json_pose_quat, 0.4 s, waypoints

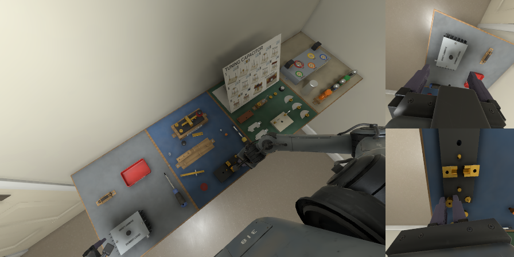R 181 -348 34, 0 0 -100, 98 18 0, 18. L 221 324 219, 11 -9 -99, 99 14 10, 94. Base. Head -36 69. Camera 205 -33 955, 29 -22 -93, -59 -81 0
{"right": {"position": [0.181, -0.348, 0.034], "rotation": [0.000, 0.642, 0.767, 0.000], "gripper": 0.018}, "left": {"position": [0.221, 0.324, 0.219], "rotation": [0.073, 0.657, 0.750, 0.004], "gripper": 0.094}, "base": [0.000, 0.000, 0.000], "head": [-0.635, 1.198]}

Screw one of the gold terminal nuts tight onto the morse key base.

{"right": {"position": [0.181, -0.348, 0.033], "rotation": [-0.001, 0.769, 0.640, 0.000], "gripper": 0.008}, "left": {"position": [0.221, 0.325, 0.219]}, "head": [-0.633, 1.198]}
